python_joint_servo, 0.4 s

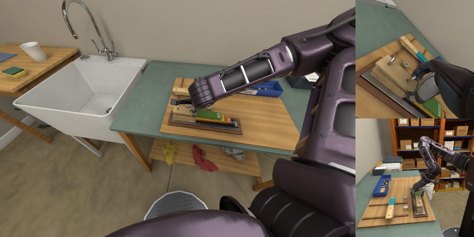R joints 125 40 -131 133 62 -74 116, 444 -143 928, -1 -2 -100, 95 -33 0, 31, tips 12 17 104, 20 61 105, 5 60 106, -8 36 47, -18 35 43. Torso joints 590. Base. Camera 126 -15 1304, 61 -11 -79, -18 -98 0
arm.servo_j([2.185, 0.689, -2.285, 2.327, 1.076, -1.285, 2.018])
arm.gripper.move(0.031)
arm.move_thumb(0.012, 0.017, 0.104)
arm.move_index(0.020, 0.061, 0.105)
arm.move_middle(0.005, 0.060, 0.106)
arm.move_ring(-0.008, 0.036, 0.047)
arm.move_little(-0.018, 0.035, 0.043)
torso.move(0.590)
base.move(0.000, 0.000, 0.000)

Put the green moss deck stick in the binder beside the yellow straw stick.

arm.servo_j([2.277, 0.681, -2.240, 2.135, 1.264, -1.236, 1.776])
arm.gripper.move(0.077)
arm.move_thumb(0.012, -0.010, 0.103)
arm.move_index(0.020, 0.086, 0.105)
arm.move_middle(0.005, 0.088, 0.105)
arm.move_ring(-0.008, 0.035, 0.050)
arm.move_little(-0.018, 0.034, 0.046)
torso.move(0.589)
